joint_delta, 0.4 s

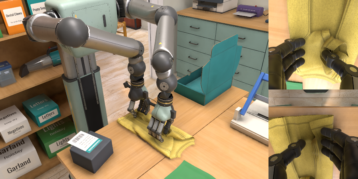R joints 101 6 -118 105 -63 4 93, 435 -4 32, 0 -3 -100, -8 100 -3, 29, tips 0 -24 145, 23 23 147, 0 23 147, -23 23 147. L joints 92 -2 -114 57 -65 18 66, 615 -36 37, -1 -12 -99, -6 99 -12, 32, tips 0 26 145, 23 -24 147, 0 -24 146, -23 -24 147. Torso joints 792. Base. Camera 1128 -559 706, -67 52 -52, 65 76 -7

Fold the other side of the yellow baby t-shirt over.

R503518494517504494497501t500501500i500499500m500501500r500500500 L494468497465498508500501t500499500i500501500m500500500r500500500 T501 B500500500
